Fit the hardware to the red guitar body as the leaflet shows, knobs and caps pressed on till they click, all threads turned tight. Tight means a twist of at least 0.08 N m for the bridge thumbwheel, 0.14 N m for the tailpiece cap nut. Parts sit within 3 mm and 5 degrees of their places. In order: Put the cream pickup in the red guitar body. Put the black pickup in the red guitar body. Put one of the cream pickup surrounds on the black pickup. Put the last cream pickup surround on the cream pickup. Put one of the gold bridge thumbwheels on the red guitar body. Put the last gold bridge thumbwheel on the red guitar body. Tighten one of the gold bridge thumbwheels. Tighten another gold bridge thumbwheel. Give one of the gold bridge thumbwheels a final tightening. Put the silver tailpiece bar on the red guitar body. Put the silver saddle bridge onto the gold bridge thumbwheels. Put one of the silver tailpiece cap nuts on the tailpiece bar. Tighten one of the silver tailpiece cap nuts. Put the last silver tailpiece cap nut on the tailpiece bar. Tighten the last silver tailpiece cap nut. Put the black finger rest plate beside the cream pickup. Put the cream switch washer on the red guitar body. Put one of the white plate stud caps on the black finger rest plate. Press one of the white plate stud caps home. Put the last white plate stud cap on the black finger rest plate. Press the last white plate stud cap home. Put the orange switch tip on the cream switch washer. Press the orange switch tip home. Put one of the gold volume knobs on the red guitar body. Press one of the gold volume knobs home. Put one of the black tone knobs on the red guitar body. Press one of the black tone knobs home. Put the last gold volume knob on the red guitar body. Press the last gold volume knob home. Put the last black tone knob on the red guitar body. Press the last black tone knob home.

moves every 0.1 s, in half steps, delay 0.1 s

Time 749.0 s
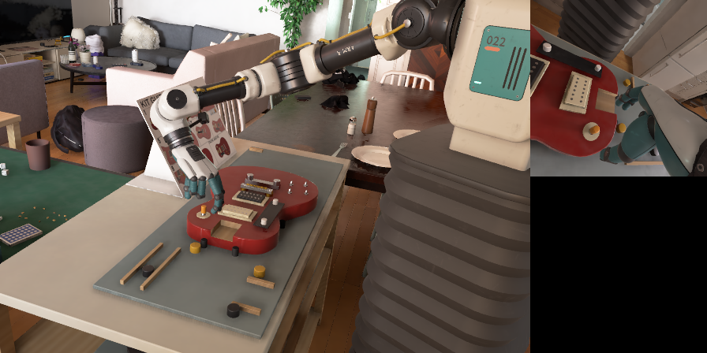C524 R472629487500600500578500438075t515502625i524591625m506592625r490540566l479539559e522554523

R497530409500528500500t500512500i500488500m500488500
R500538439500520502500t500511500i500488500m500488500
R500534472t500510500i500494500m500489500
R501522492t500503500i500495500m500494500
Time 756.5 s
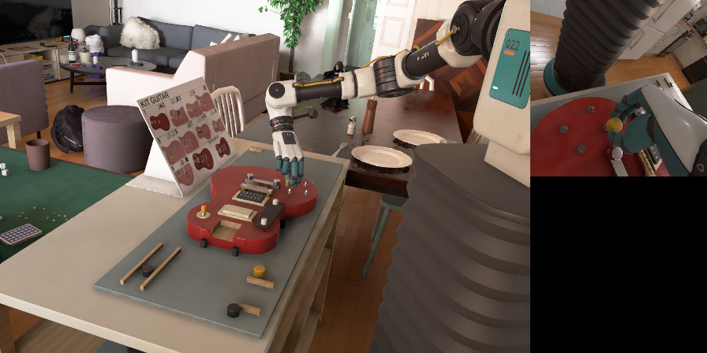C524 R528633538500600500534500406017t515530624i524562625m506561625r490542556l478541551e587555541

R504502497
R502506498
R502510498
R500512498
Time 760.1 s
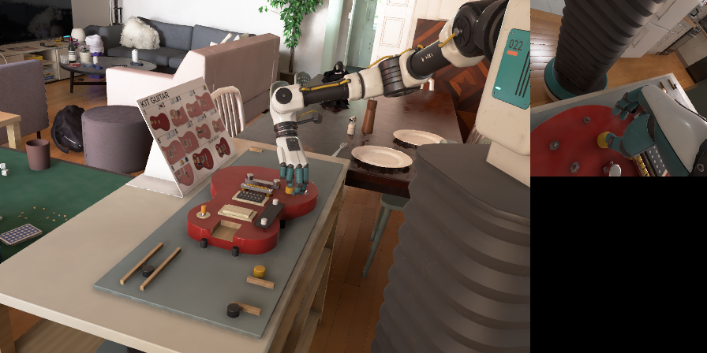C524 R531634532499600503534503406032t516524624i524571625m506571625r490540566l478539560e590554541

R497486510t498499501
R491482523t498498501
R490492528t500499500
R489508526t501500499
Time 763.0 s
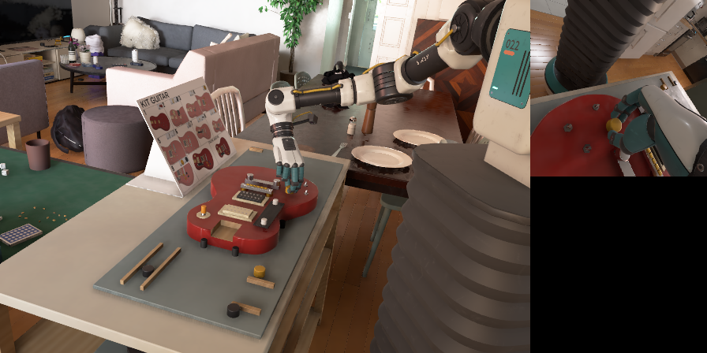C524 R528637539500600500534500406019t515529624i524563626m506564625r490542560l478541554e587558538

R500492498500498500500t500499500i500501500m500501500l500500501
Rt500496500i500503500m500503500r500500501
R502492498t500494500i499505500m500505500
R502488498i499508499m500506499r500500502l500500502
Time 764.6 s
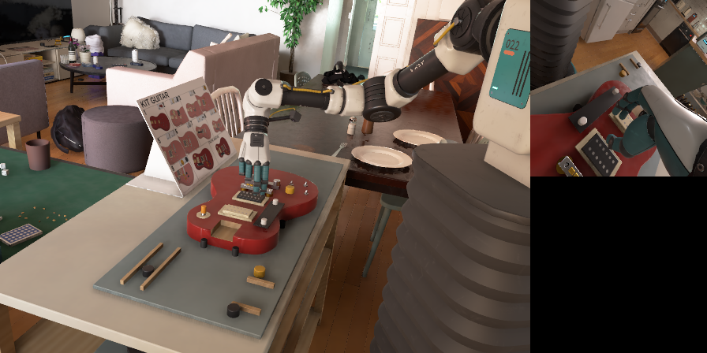C524 R504627510500600500504500400034t515523624i524572626m506572625r490540566l478539560e579567529

R427498409500528500500
R427498409500528502500
R427498411500528502500
R427496409500530502500
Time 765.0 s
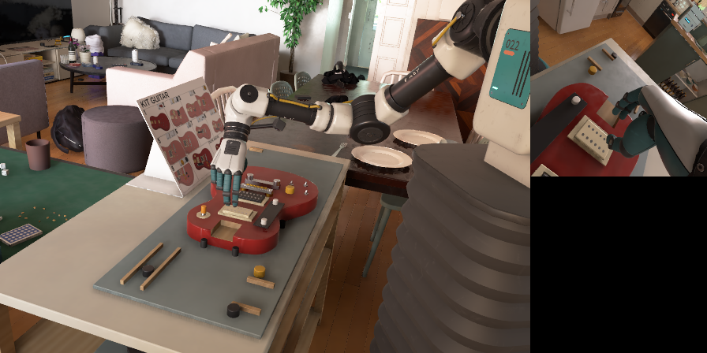C524 R489628493500600500484500401034t515523624i524571626m506572625r490540566l478539560e570577514

R429496413502528502500
R434496418502526502500
R443496427500522502500
R458496445500518502500
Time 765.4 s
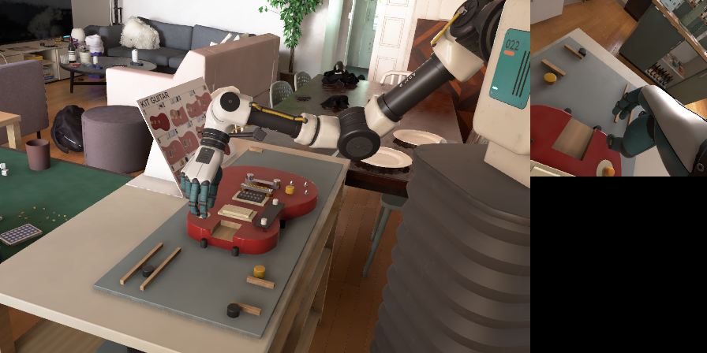C524 R475628476501600500466500406034t515523624i524571626m506572625r490540566l478539560e560581496

R473496463500512502500
R487496482
hold
hold
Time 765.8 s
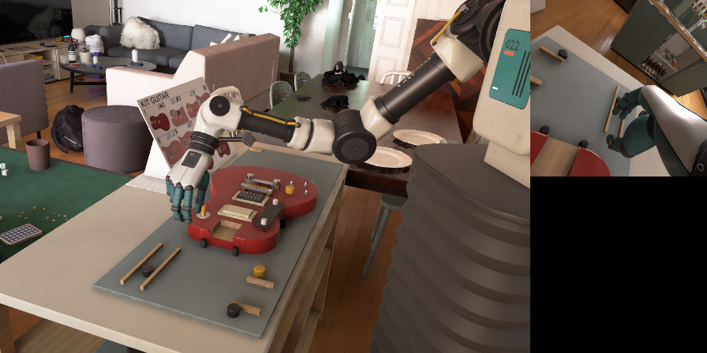C524 R469627470500600500459500409034t515523624i524571626m506572625r490540566l478539560e555580488

hold
B503503500
B511510499
B521519498
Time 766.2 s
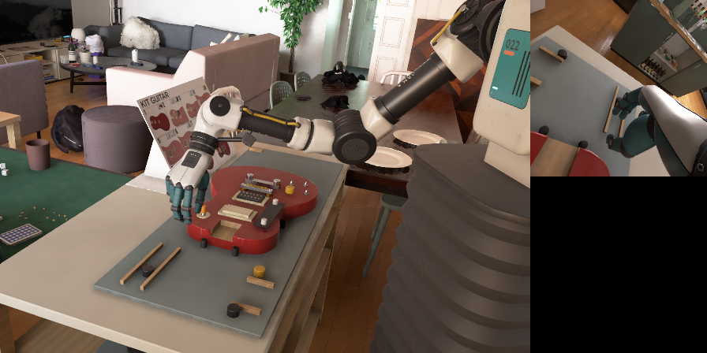C524 R469627470500600500459500409034t515523624i524571626m506572625r490540566l478539560e555581487

B530528498
B536533499
B538534499
B535532498
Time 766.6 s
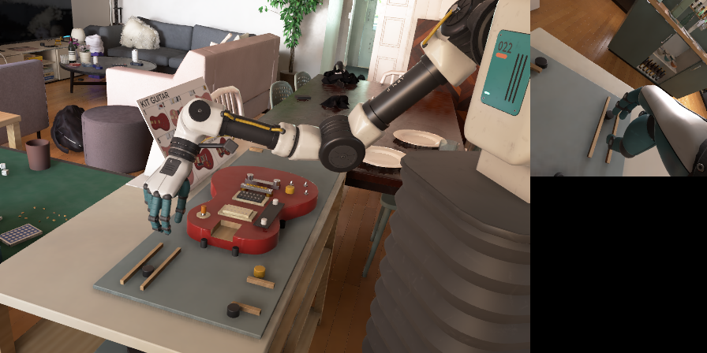C524 R458627455500600500459500409034t515523624i524571626m506572625r490540566l478539560e546581474

B526524499
B516515499
hold
hold
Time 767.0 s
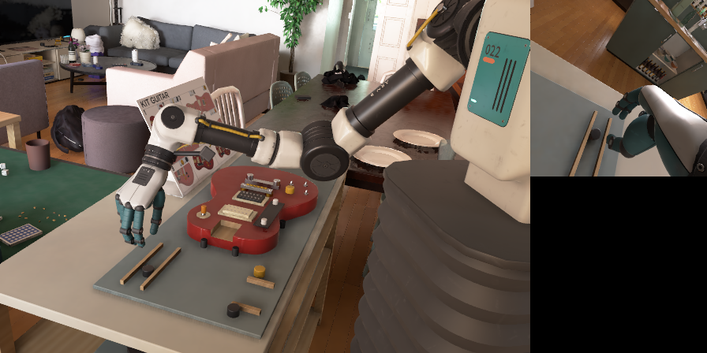C524 R450628444500600501458501409034t515523624i524571626m506572625r490540566l478539560e538581463

hold
hold
hold
hold
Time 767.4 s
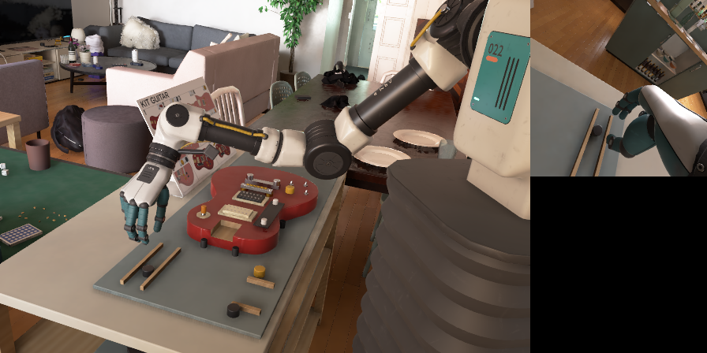C524 R451627446500600500458500409034t515523624i524571626m506572625r490540566l478539560e537581462

hold
hold
hold
R502508500
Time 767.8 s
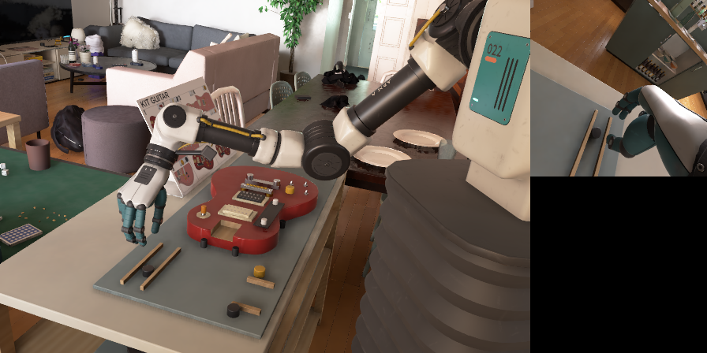C524 R451628445500600500458500409034t515523624i524571626m506572625r490540566l478539560e537581462

R502524500
R502548500
R503564504500502500500
R503572504
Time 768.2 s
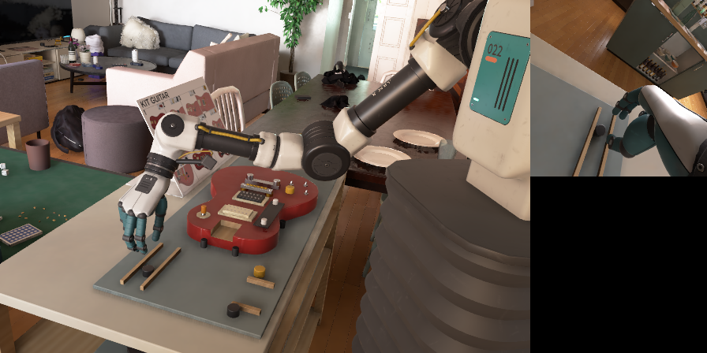C524 R451634446500600500458500409034t515523624i524571626m506572625r490540566l478539560e537581461

R502568502
R502552500
R502534498
R502514498
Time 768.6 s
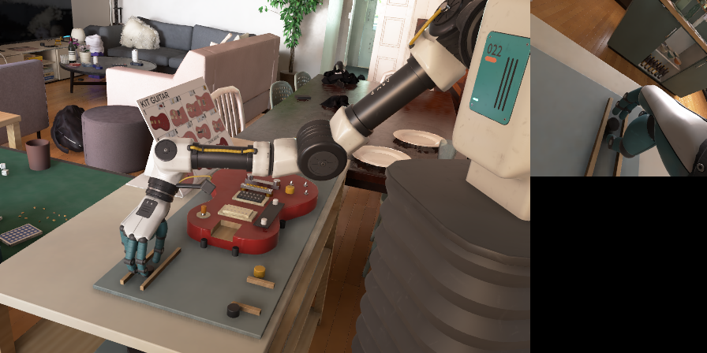C524 R451647446500600500458500409034t515523624i524571626m506572625r490540566l478539560e535579458

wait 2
R504496499
hold
Rt500504501i500494500m500495500
hold
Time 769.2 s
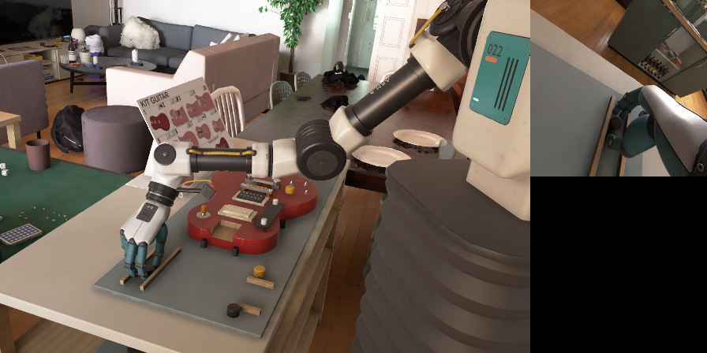C524 R451649446500600500458500409034t515523624i524571626m506572625r490540566l478539560e534579458

Rt500504500i500494500m500494500
Rt500506500i500494500m500494500
Rt500506500i500494500m500494500
Ri500493500m500494500
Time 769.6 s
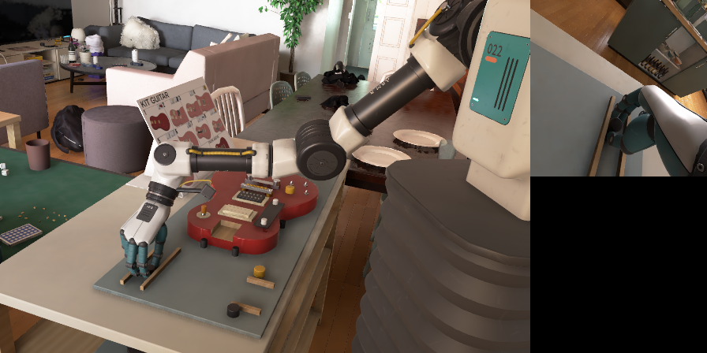C524 R451649446500600500458500409022t515528625i524564626m506565626r490540566l478539560e534579458

Rt501503499i500497499m500498499
Rt501508497i499496498m500497498r500500499l501501498
Rt501513496i499495498m500496497r500500497
Rt501513496m500495498l501501497
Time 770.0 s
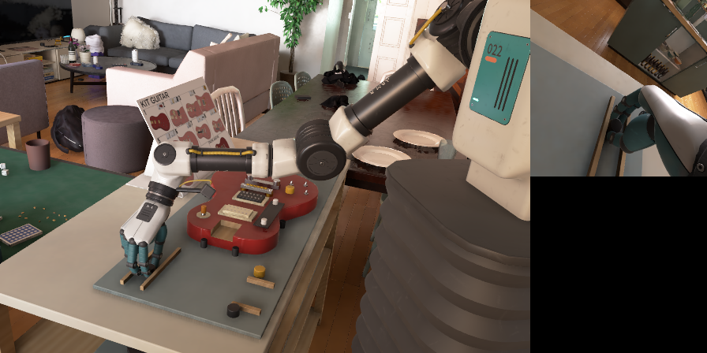C524 R451649446500600500458500409018t515528625i524561626m506562626r490540565l478539559e534579458

R502490500t501510497r500500497
R502476500t501507498i499495498m500496498r500500497l501500498
R502454502500502500500l500500498
R505430505500504500500r500500497l500500498
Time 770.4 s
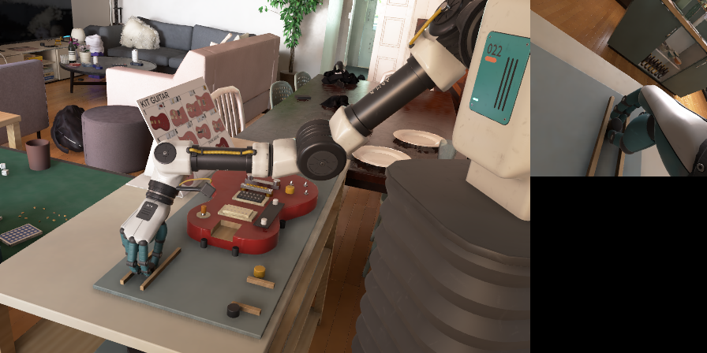C524 R451647447500600500457500409017t515530624i524561626m507563625r490540562l479540556e534579458

R512418525500516500500t501508498i499496499m499497499l500500498
R521414550500536500500t501509498r500501497l500501498
R533432578500554500500t501510498m500496499l500501498
R540458595500568500500t501511497i499494498m500495498r500501498l500501498
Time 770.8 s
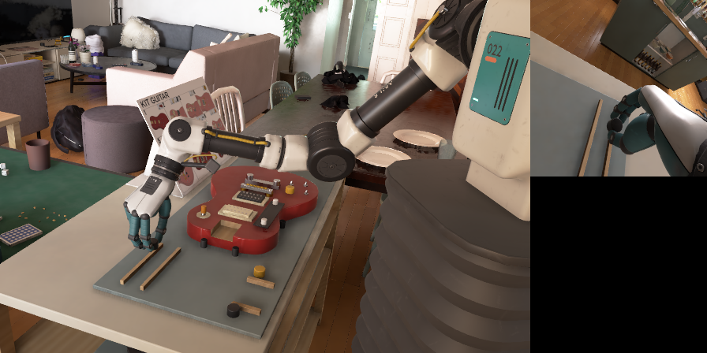C524 R452633451500600500447500415018t515529624i524561626m506563625r490540559l478540553e542583466

R541484603500574500500t501511497r500501499
R541494607500576500500r500501499l500501499
R539496608500576500500r500501499
R539496608500576500500r500501499
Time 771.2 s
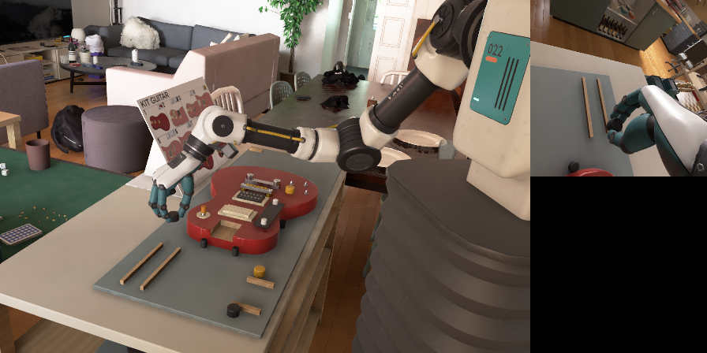C524 R460628471500600500414500449017t515530624i524561625m506563625r490542557l478541551e560583484

R541498607500576500500
R541498605500576502500
R539498606500576502500
R539496608500578500500
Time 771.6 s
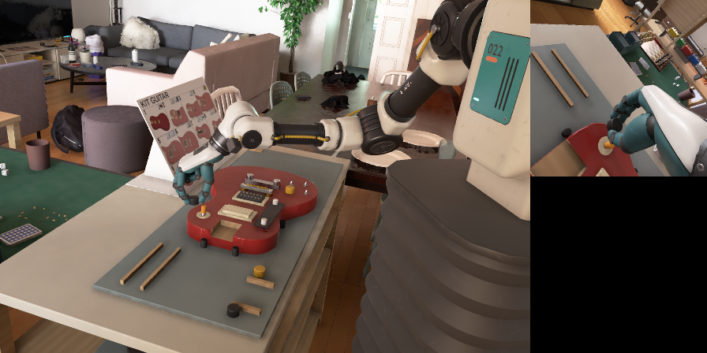C524 R468628493500600500400500498017t515530624i524561625m506563625r490542556l478542551e573577498

R539498606500576500500
R539498608500576500500
R539498606500576500500
R539496608502578500500t500509498i499495499m500496499r500501500
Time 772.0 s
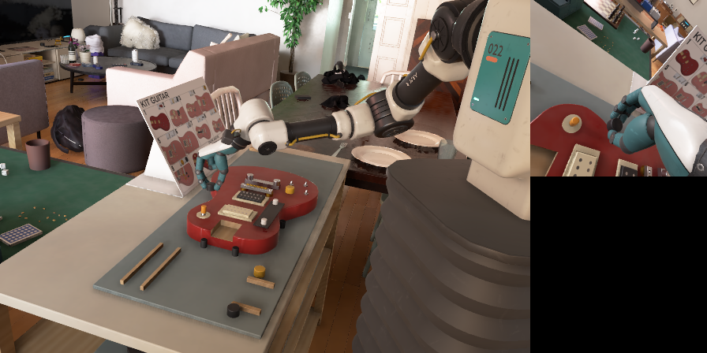C524 R476628514499600500412500548017t515530624i524561625m506563625r490542556l478542551e579569507

R539498606502578500500t500510497i499494498m500495498
R539498608500578498500t501511497
R539498604500574498500
R535496594500568500500
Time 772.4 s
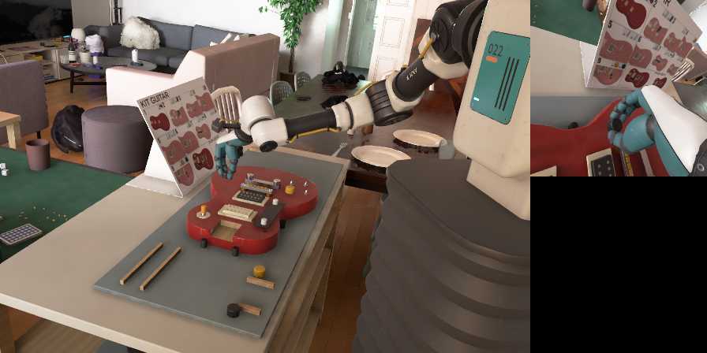C524 R484628536499600500448500586017t514530624i524561625m506563625r490543556l478542551e578564510

R531496578502558500500
R522496554500540500500t501510498i499495499
R514498530500524498500t501511497
Rt501507498i499496499m500496499
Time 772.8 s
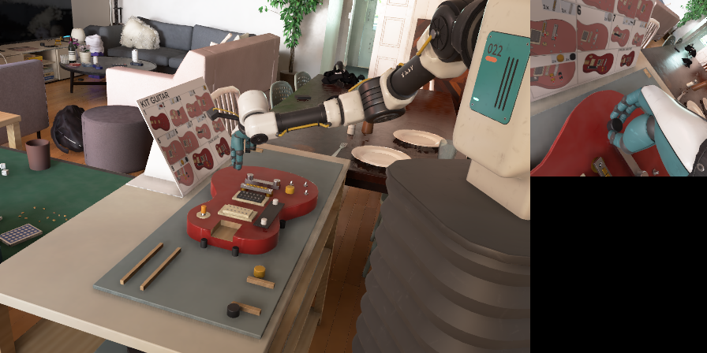C524 R490628552499600500485500599017t514530624i524561625m506563625r490543556l478542551e574563510

hold
R502496498502500500500
hold
hold
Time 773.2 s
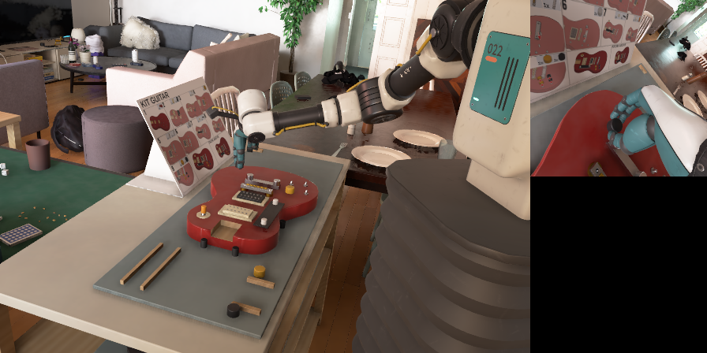C524 R491628554500600500489500599018t514529624i524561626m506563625r490543556l478542551e573564510

hold
hold
R500496498
R497496496
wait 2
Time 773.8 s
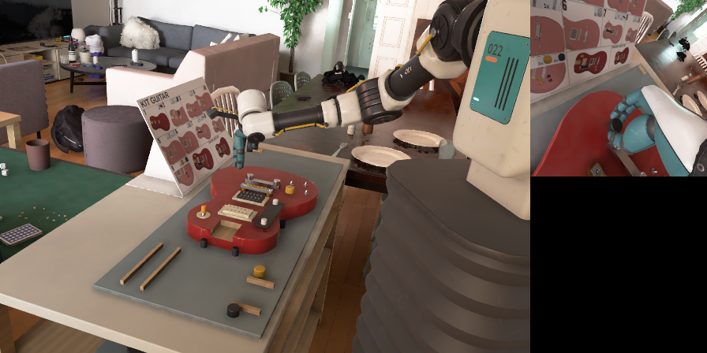C524 R491628554500600500489500599018t514529624i524561626m506563625r490543556l478542551e572564510

hold
B498503497
B491512486
B482523473
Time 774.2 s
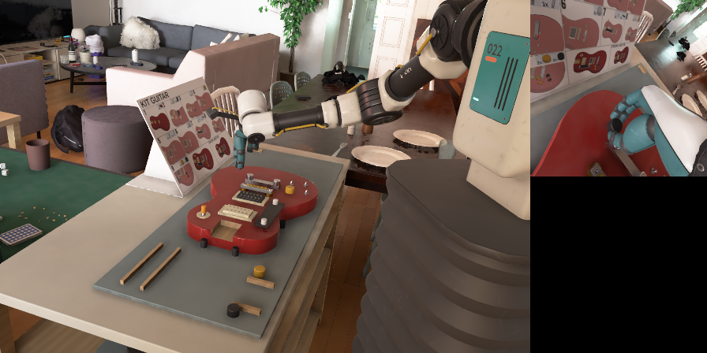C524 R492629554500600500490500600018t514529624i524561626m506563625r490543556l478542551e573564509

B476531464
R515486492500500502500 B474534460
R508492497 B477531464
B484521475
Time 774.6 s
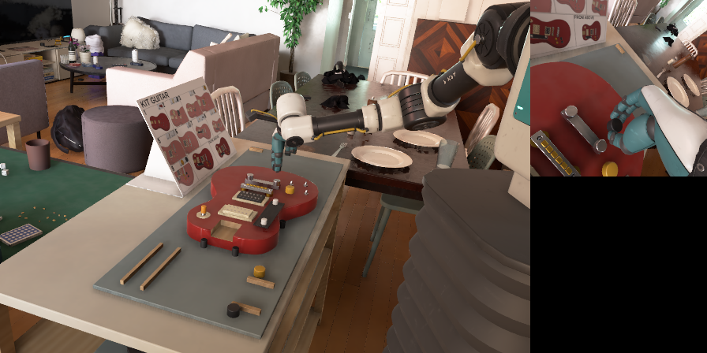C524 R523627552500600500501500600018t514529624i524561626m506563625r490543556l478542551e596563502

B493509488
hold
hold
hold
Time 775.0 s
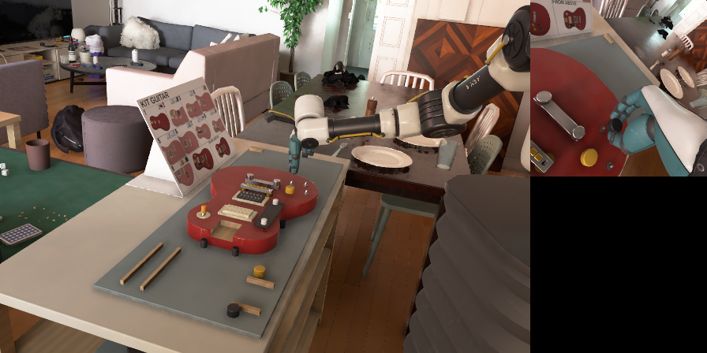C524 R530628552500600500504500600018t514529624i524561626m506562625r490543556l478542551e603565495

hold
hold
hold
hold
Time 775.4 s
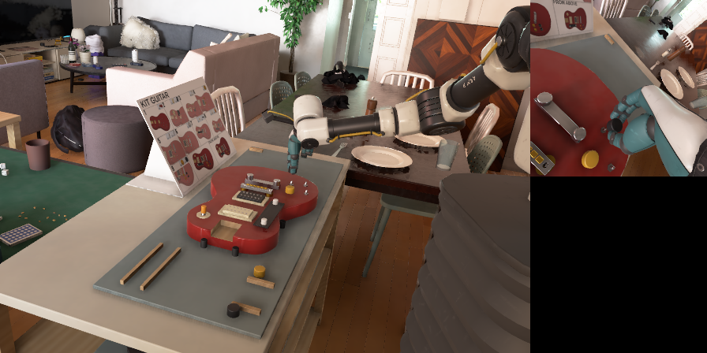C524 R530628552500600500504500600018t514529624i524561626m506563625r490543556l478542551e604564497

hold
hold
hold
R501504496
